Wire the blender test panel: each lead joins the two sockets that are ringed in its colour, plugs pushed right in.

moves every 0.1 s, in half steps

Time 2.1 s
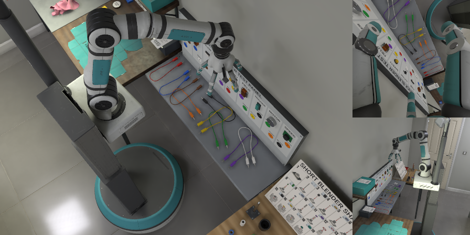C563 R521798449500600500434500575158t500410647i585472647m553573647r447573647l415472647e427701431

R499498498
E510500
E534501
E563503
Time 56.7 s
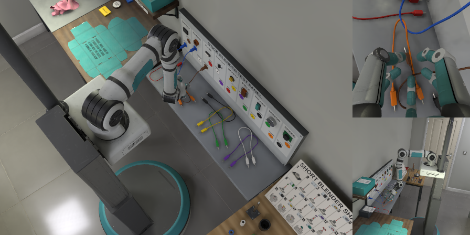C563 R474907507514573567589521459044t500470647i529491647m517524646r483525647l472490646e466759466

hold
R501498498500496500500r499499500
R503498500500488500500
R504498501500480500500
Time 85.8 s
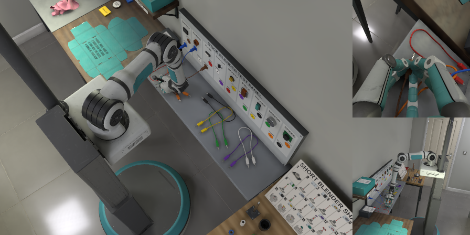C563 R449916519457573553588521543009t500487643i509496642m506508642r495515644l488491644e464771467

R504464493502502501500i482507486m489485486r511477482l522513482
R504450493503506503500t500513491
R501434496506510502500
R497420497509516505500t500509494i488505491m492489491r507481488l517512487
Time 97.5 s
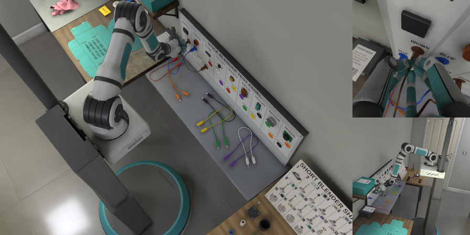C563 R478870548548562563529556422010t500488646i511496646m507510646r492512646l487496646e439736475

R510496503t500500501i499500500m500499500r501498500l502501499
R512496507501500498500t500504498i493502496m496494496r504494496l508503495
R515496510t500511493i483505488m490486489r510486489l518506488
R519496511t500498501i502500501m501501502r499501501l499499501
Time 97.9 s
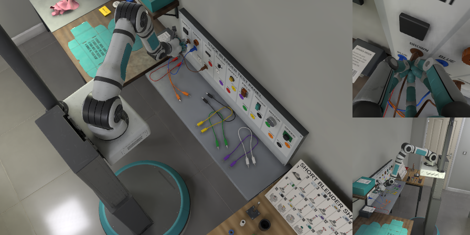C563 R480870549548562563530556423005t500490644i508498644m505509644r493509644l490497645e439736475

R522496514t500503499i495501498m499496498r504496498l505501497
R522496514t500503499i494501497m498495497r505495497l507502496
R521496515t500504498i494502496m500496498r505495496l507502496
Ri495501497
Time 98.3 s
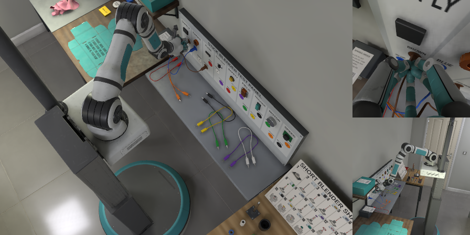C563 R481869550547562563530556422006t500490645i509498645m503508643r490510646l487496646e440736474

hold
hold
R504492498t500501499i497500498m502498500r504497497l506501497
R493482486t500492501i506497500m507505502r499503499l497498500
R477470468500502497500t500484502i515494501m512513503r494511501l488496501
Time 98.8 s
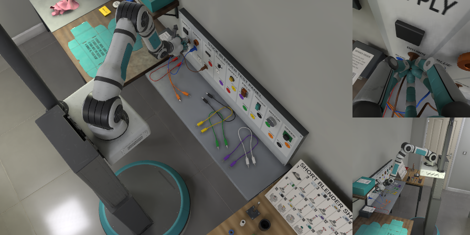C563 R481868549548561563530556423008t500488645i511497645m505509644r491511645l488496645e440735474

R465458452497500497500t500482502i517494502m513515503r491513502l484495502
R462456452492500494500i514496502m509512502r493511502
R468462463488500490500t500494500
R477476478480500486500i503499500l497499500
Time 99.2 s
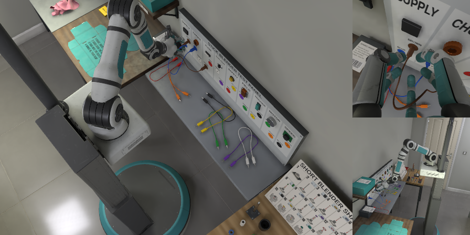C563 R474860541551562559532550420042t500471647i527491647m517523647r483523647l473491647e434724471

R484486491474502484500
R485494496473504482500
R485496493477506484500
R486498486482514487500
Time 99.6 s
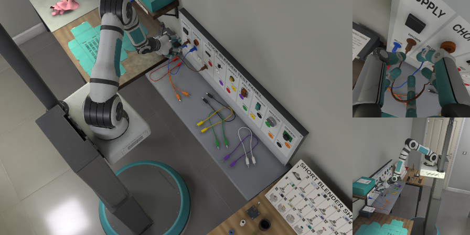C563 R471858539560565547535531412044t500470647i528491647m518524647r483524647l472491647e427723472

R487498481486522491500
R488498477493528496500
R488500471497532500500
R489500470500536500500
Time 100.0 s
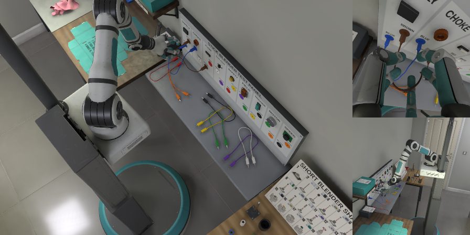C563 R468859534569566530518524405044t500470647i528491647m518524647r483524647l472491647e422724474

R488500471500536500500
R488500471500536500500
R488500471500536500500
R489500470498536499500
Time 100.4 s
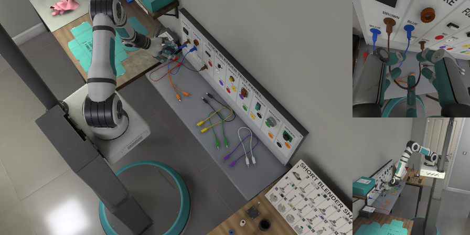C563 R466859528575566510492524403044t500470647i528491647m518524647r483524647l472491647e418727475

R489498470498536499500
R488498471500536500500r499500499
R489500473500536500500
R490500471500536500500
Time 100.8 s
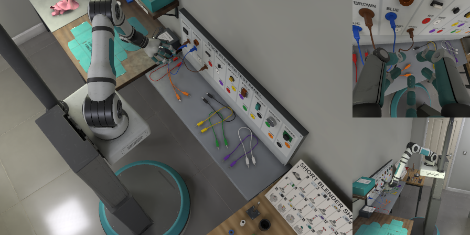C563 R463859522575566490467523409044t500470647i528491647m518524647r482524646l472491647e416730476

R490502471500536500500
R487508468500536500500
R486520464500536500500
R484536457500536500500
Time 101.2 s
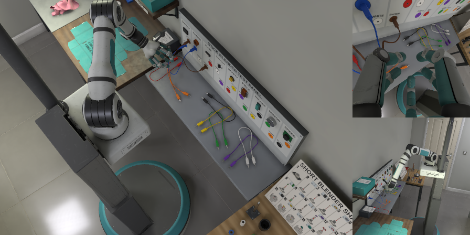C563 R461862515569566470444523421044t500470647i528491647m518524647r482524646l472491647e416735478

R482552453500536500500
R480570455500532500500r501500501
R481582458500526500500
R486590467500518500500
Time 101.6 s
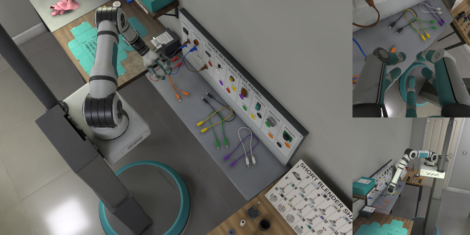C563 R456877505560565454427523436044t500470647i528491647m518524647r482525647l472491647e417748481

R492594478502512501500
R497598487502506501500
R502594494
R511580499503500503500
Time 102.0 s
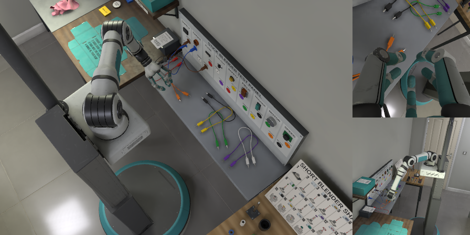C563 R455898503557565451423523441044t500470647i528491647m518524647r483524647l472491647e418768482

R523560501506500505500
R539536504506500508500
R550516506509498511500
R557502506511498512500
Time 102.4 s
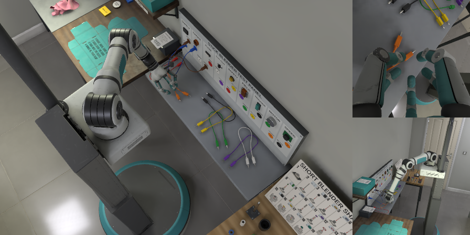C563 R463907504554570454422521442044t500470647i528491647m518524647r483524647l472491647e424775481

R559494505511500512500
R557492504509500511500
R551494504511500509500
R541494504508500506500
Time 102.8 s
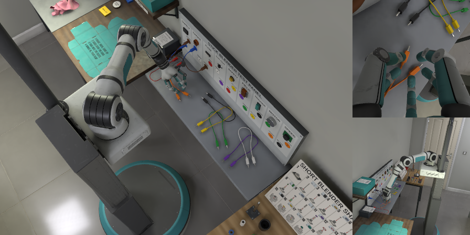C563 R475907506548578459420519443044t500470647i528491647m518524647r483524647l472491647e434771480

R529494503506500505500
R514496499
R504498498
hold
